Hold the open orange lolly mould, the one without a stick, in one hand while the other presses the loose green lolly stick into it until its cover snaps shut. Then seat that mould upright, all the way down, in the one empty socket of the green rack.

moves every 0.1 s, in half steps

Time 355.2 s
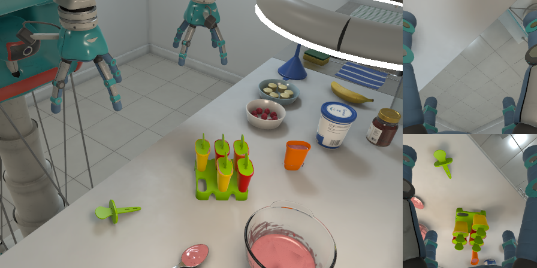C537 R454587391500600500555500583126t500427623i572500623m500572623r428500623e400543343 L505591453500600500444500417126t500573623i573500623m500427623r427500623e497553523

R499498502t500501500i499500500m500499500r501500500 L499498502t500499500i499500500m500501500r501500500
R500504497t500509500i491500500m500491500r509500500 L505500497497494500500t500491500i491500500m500509500r509500500
R502516491500496500500t500512500i488500500m500488500r512500500 L518506492496486502500t500488500i488500500m500512500r512500500
R506530487500494500500t500511500i489500500m500489500r511500500 L534514485492476503500t500489500i489500500m500511500r511500500
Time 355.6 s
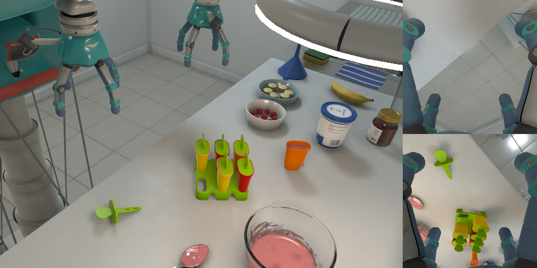C537 R455590389500600500554500584111t500437624i562500624m500562624r438500624e400544342 L508592451499600498450497413112t500563623i563500624m500437624r437500624e497554522

R510542482500494500500t500508499i490500499m500490499r510500499 L550522477486468504500t500492500i489500500m500511500r511500500
R512548481500494500500t500506500i490500500m500490500r510500500 L558526474482462503500t500494500i489500500m500511500r511500500
R510548480500492500500t500505500i489500500m500489500r511500500 L561528473482458500500t500495500i489500500m500511500r511500500
R511548478498492499500t500505500i488500500m500488500r512500500 L562528472482456500500t500495500i489500500m500511500r511500500
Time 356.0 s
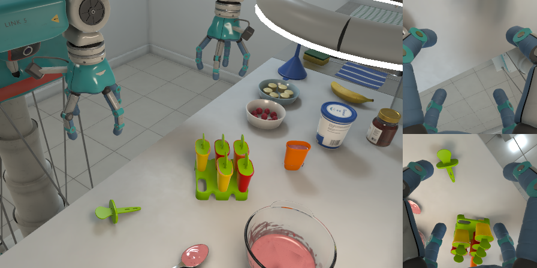C537 R457600385499600500549500587092t500445623i550500623m500550623r450500623e400550341 L521598445499599485477485404092t500555624i550500623m500450623r450500623e497558521

R511550478498492499500t500507500i489500500m500489500r511500500 L562526472482456500500t500494500i489500500m500511500r511500500
R510550480500492500500t500508500i496500500m500496500r504500500 L562528472481456497500t500492500i496500500m500504500r504500500
R512550481500492500500t500508500i495500500m500495500r505500500 L562528472483458495500t500491500i495500500m500505500r505500500
R511550478500492500500t500508500i496500500m500496500r504500500 L560528471483458493500t500491500
